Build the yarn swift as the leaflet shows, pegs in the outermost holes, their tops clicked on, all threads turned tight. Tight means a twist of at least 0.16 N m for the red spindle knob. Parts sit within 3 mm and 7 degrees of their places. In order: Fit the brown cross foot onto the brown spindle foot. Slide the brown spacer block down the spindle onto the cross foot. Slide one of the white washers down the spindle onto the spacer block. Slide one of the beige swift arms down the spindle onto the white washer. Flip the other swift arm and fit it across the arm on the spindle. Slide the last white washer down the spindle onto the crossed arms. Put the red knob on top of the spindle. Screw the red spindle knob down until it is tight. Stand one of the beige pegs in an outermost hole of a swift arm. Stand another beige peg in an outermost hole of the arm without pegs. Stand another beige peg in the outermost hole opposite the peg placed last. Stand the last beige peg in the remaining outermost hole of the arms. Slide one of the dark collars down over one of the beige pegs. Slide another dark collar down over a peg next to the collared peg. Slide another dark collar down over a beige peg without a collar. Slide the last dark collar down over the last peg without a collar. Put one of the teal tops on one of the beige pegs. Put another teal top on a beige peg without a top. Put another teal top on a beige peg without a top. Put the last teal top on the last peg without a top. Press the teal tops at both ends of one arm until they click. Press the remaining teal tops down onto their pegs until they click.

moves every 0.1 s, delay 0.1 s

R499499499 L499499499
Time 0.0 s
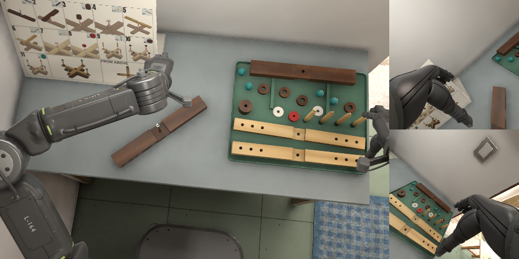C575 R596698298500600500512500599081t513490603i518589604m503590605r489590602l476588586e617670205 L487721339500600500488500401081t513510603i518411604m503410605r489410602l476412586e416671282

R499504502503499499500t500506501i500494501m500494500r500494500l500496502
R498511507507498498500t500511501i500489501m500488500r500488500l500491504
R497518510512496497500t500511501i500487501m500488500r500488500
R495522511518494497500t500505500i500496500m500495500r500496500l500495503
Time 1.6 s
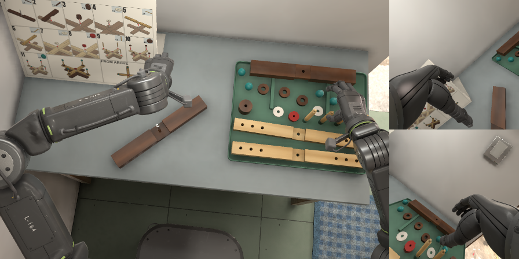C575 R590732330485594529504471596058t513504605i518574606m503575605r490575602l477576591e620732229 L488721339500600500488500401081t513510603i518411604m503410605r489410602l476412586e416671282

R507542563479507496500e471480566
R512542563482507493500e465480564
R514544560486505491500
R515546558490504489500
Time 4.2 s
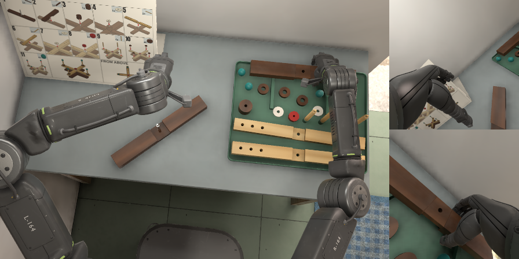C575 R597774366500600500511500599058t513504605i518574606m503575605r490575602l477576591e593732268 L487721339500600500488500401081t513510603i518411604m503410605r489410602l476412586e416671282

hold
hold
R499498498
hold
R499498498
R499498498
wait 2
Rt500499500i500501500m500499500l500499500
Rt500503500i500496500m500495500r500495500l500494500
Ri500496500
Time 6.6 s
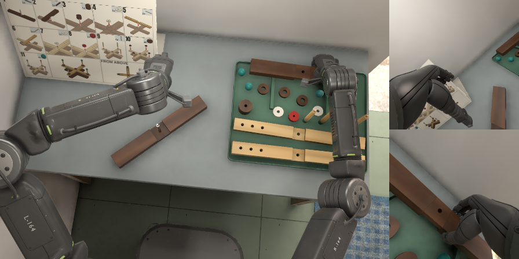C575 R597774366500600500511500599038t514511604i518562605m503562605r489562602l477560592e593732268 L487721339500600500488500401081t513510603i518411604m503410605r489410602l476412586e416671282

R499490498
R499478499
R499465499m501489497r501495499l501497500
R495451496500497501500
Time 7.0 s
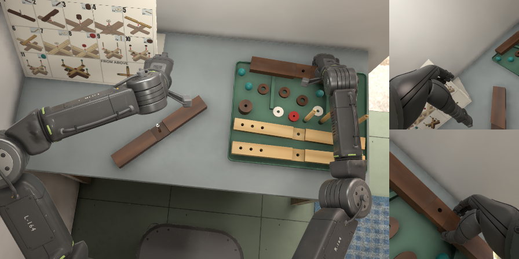C575 R597772366500600500511500599038t514512605i517562605m502562605r489561602l477560592e594731268 L487721339500600500488500401081t513510603i518411604m503410605r489410602l476412586e416671282

R488440490500492501500
R480441483500485501500e515480494
R472451476500480501500t499537488e517487490
R467465472500475500500
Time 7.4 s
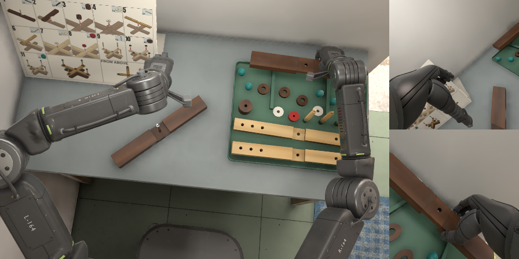C575 R594756364500600500505500600038t515512605i517562605m503561605r490560602l477559592e597726267 L487721339500600500488500401081t513510603i518411604m503410605r489410602l476412586e416671282

R464477470500473501500e516496487
R463484470500472501500e516493487
R462489470499472501500t498537488i500480495e515490487
R462491469499472501500e513489490
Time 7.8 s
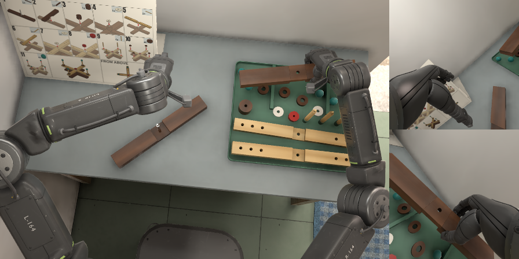C575 R584747356500600501479499598038t515512605i517562605m503561605r490560602l477559592e603724262 L487721339500600500488500401081t513510603i518411604m503410605r489410602l476412586e416671282

R462491469499472501500e510490492
R462492469499472502500e507492495
R462491470499472502500e506489496
R461491470499472502500e504489498
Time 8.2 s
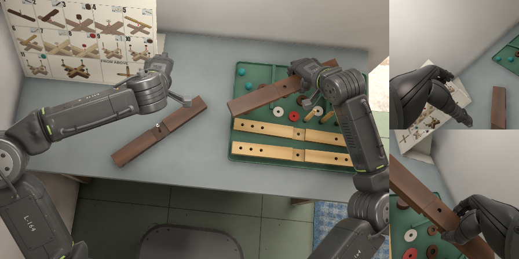C575 R573745347500600500452500587038t514512605i517562605m503561605r490561602l477559592e607721259 L487721339500600500488500401081t513510603i518411604m503410605r489410602l476412586e416671282

R462491470499473501500t497537488e503488499
R462491469499473501500e501489501
R462492469499472501500e500488502
R462492469499472501500e499483504
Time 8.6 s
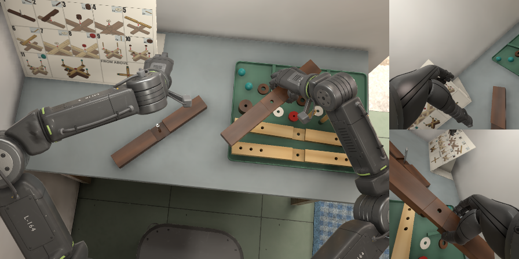C575 R561742338499600500429500570038t513511605i517562605m503562605r490561602l477559592e608717258 L487721339500600500488500401081t513510603i518411604m503410605r489410602l476412586e416671282

R462491470499472501500e496484507
R462491470498472501500e495485507
R462492470498472501500e493484509
R462494470498472501500e493483509
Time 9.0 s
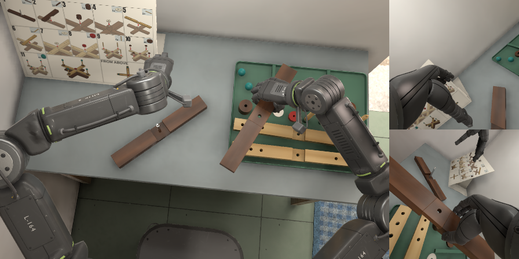C575 R550740329499600499411500546038t513511605i517562605m503562605r490561602l477560592e608713259 L487721339500600500488500401081t513510603i518411604m503410605r489410602l476412586e416671282

R463496470499473501500e491484511
R468503474499477501500e491487509 Le501501501
R476512481499483501500e493493507
R485516488499489500500e495501506
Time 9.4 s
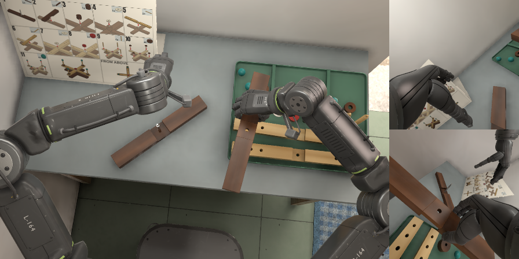C575 R539739320499600498402500519038t513511605i517562605m503562605r490561602l477560592e606708261 L487721339500600500488500401081t513510603i518411604m503410605r489410602l476412586e416671282

Re496502503
hold
hold
hold
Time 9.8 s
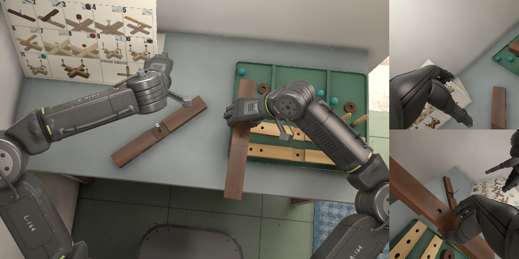C575 R535743318500600497401500510038t513511605i517562605m503562605r490561602l477560592e605707262 L487721339500600500488500401081t513510603i518411604m503410605r489410602l476412586e416671282

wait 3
B500500501
Rm501489497l499498499 B501498508
B502494522
B503490537
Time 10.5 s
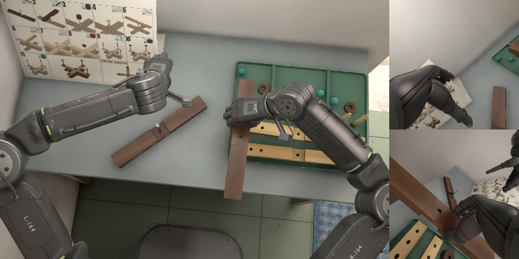C575 R534743318500600497400500509038t513511605i517562605m503562605r490561602l477560592e605707263 L487721339500600500488500401081t513510603i518411604m503410605r489410602l476412586e416671281

B504487551
B505484562
B506481570
B507480575
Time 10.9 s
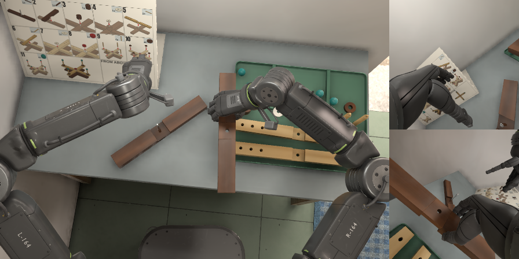C575 R523743323500600497400500496038t512511605i517562605m503562605r490561602l476560591e600707278 L473721338500600500502500400081t513510603i518411604m503410605r489410602l476412586e410671271

B508480577
L500500499 B507480576
B506481572
B506484564
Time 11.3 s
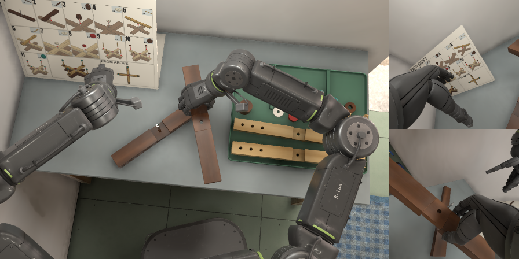C575 R504743329501600497403500475038t512511605i517562605m503562605r490561602l476560591e589707301 L452721332500600500523500403081t513510603i518411604m503410605r489410602l476412586e405671253

B505487553
B503490540
Rl501497500 B502493526
hold
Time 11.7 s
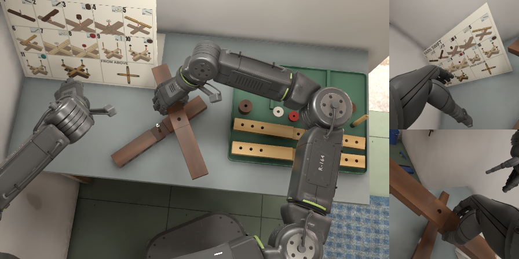C575 R489743330501600497409500460038t512511605i517562605m503562605r490561602l476560591e577707316 L437721325500600500538500408081t513510603i518411604m503410605r489410602l476412586e403671240

hold
hold
R500499498
hold
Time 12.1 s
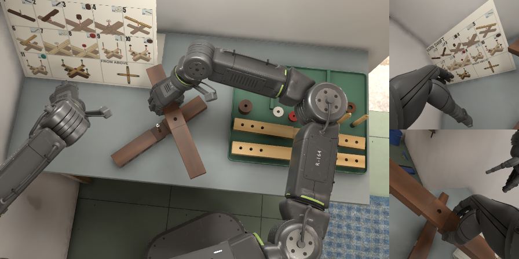C575 R487743329501600497409500458038t512511605i517562605m503562605r490561602l477560591e576707317 L435721324500600500540500408081t513510603i518411604m503410605r489410602l476412586e403671238

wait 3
R500499499
Re499497500 L500500499e500497502
Re499495500 Le499494503
Re499492500 Le498491504
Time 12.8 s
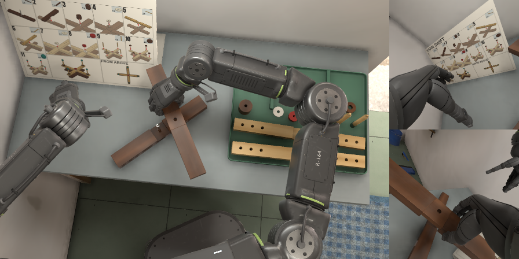C575 R487743329501600497409500458038t512511605i517562605m503562605r490561602l477560591e576707317 L435721324500600500540500408081t513510603i518411604m503410605r489410602l476412586e403671238

Re499490500 Le498490505
Re499489500 Le498488505
Re499487500 Le498487505
Re499486500 Le498486506
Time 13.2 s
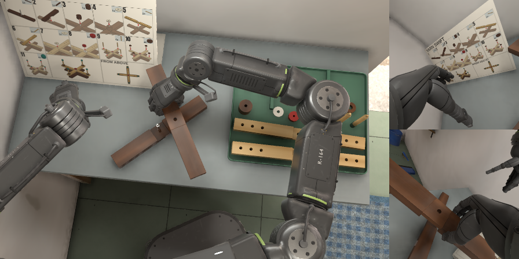C575 R487743329501600497409500458038t512511605i517562605m503562605r490561602l477560591e576704317 L435721324500600500540500408081t513510603i518411604m503410605r489410602l476412586e402668239

Rt500537488i501481494r500496499l499497500e499486500 Le498485506
Re499486499 Le498485507
Re498485499 Le498484507
Re498484499 Le498484507
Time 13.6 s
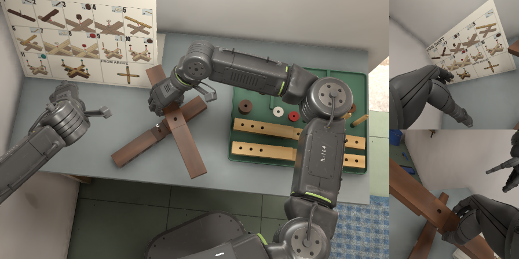C575 R487743329501600497409500458038t512511605i518562605m503562605r489562602l476560592e576700317 L435721324500600500540500408081t513510603i518411604m503410605r489410602l476412586e402663240

Re498484499 Le498484508
Re497483499 Le499484508
Re497483499 Le499484508
Re497483499 Le500484508
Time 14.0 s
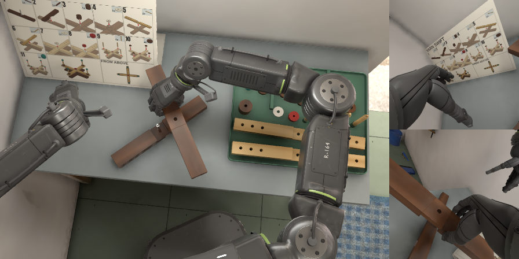C575 R487743329501600497409500458038t512511605i519562605m503562605r489562602l477560592e576695317 L435721324500600500540500408081t513510603i518411604m503410605r489410602l476412586e401658242

Re496484499 Le500485508
Re496487499 Le500487507
Re497489499 Le500490506
Re497491499 Le500493505
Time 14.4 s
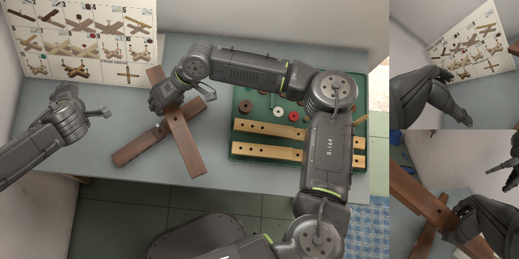C575 R487743329501600497409500458038t512511605i519562605m503562605r489562602l477560592e575690316 L435721324500600500540500408081t513510603i518411604m503410605r489410602l476412586e401653244

L500499498
L500498498
hold
hold
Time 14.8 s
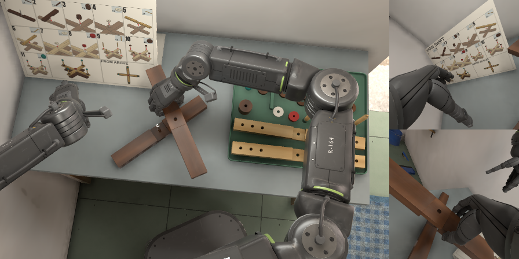C575 R487744329501600497409500458038t512511605i519562605m503562605r489562602l477560592e575688316 L435721324500600500540500408081t513510603i518411604m503410605r489410602l476412586e401651245

Rt501537488i499481495m500488496l501497500
hold
hold
R491501498500496500500 L500501507499504502500t500497501i500504501m500504500r500504500l500503502
R481505499500492499500 L500503517497508504500t500491501i500509501m500510500r500510500l500507504
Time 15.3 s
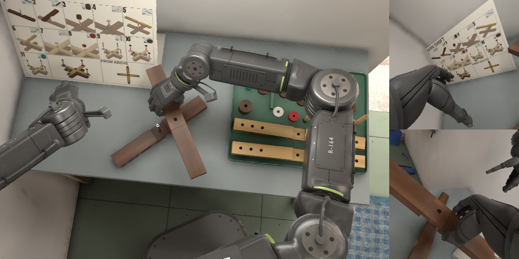C575 R487744329501600497409500458038t513511605i518562605m503562605r489561602l477560592e575688316 L435721324500600500540500408081t513510603i518411604m503410605r489410602l476412586e401651245

R467511499499486499500 L498506537495514505500t500488501i500513501m500512500r500512500l500509504e519506526
R458516500499483499500 L495507554495519505500t500488500i500512500m500512500r500512500l501510504e525513534
R462520499499484499500 L493507562496523505500t500492500i500506500m500506500r500506500l501507502e528518536
R471521498500488499500 L492506560498525504500t500489500i500505500m500504500r500506500l500505501e526524533
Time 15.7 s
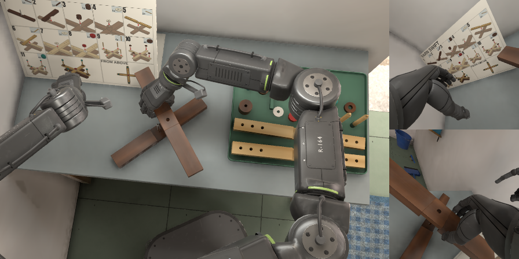C575 R480746330503600497415500448038t513511605i518562606m503562605r489561602l477560592e564690317 L435722332495600495529497404062t513498605i518425606m503423605r490423602l477422590e405652251

R484515497 L493504551500526504500t500498500i500501500r500502500
L495502543501527504500t500493500i500503500m500502500r500503500
L496502535502527504500t501480497i500511499m500507499
L496502530503527504500t500497500i500501500m500501500
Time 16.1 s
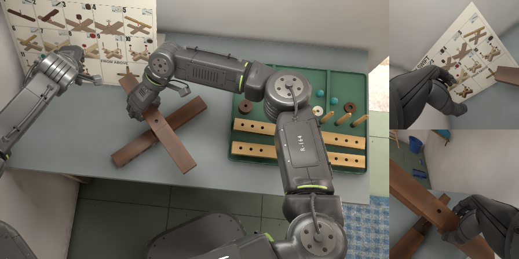C575 R472752329504600497421501439038t513511605i518562606m503562605r489561602l477560592e554693317 L432725350490599494503494400051t513491605i518428606m503427605r490428602l477427591e412659260

L496503525503527504500t500507500m500501500
L497503520504527504500
L498503516504527505500
L499503512505527505500
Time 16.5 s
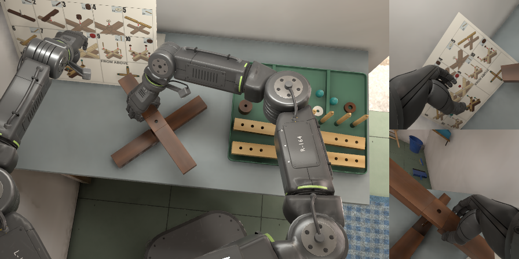C575 R472752329504600497421501439038t513511605i518562606m503562605r489561602l477560592e553693317 L431725359485599499474495404047t513489605i518430606m503430605r490429602l477427591e416667265

L499502509505527505500
L500502506506527505500
Rt501537488m501488496l499498500 L500502503506526505500
L501503501507526505500
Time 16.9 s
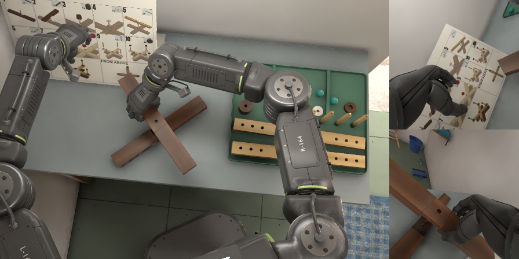C575 R472752329504600497421501439038t513511605i518562606m503562605r489561602l477560592e553693317 L430726363481598509448498415049t513492604i518430606m503430605r490429602l477427591e419673267

L502503497508525506500
L503503495509525506500
L503503491510525506500e490509493
L503503488510525506500
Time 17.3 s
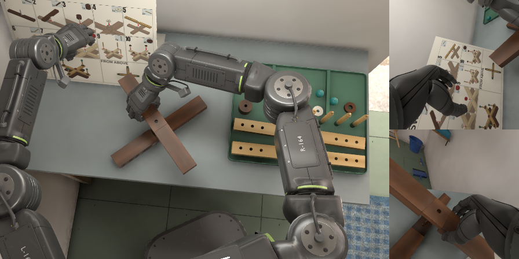C575 R472752329504600497421501439038t513511605i518562606m503562605r489561602l477560592e553693317 L431728364479595522427500432049t513492604i518430606m503430605r490429602l477427591e419678266

L505504483512524506500
L506505479513523506500
L508505474515522506500
L509506469516520506500
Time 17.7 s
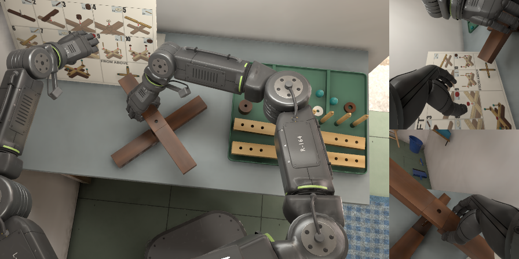C575 R472752329504600497421501439038t513511605i518562606m503562605r489561602l477560592e553693317 L432729361481590538412501453049t513492604i518430606m503430605r490429602l477427591e413680262

L511507463518518506500
L513508458520515506500e464512456
Rt502537488l500497500 L515510453522512507500
L517512449524509508500
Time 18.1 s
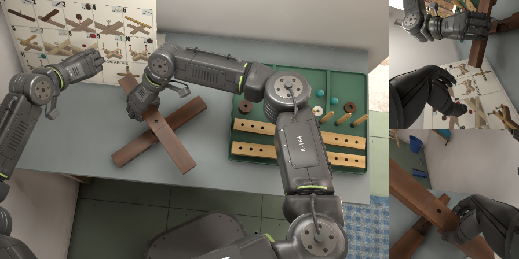C575 R472752329504600497421501439038t513511605i518562606m503562605r489561602l477560592e553693317 L435731352484580558404501472049t513492604i518430606m503430605r490429602l477427591e402684250

L518514449524506508500
L520515452524506507500
R501499499 L518517463519506505500
L514518475514506503500
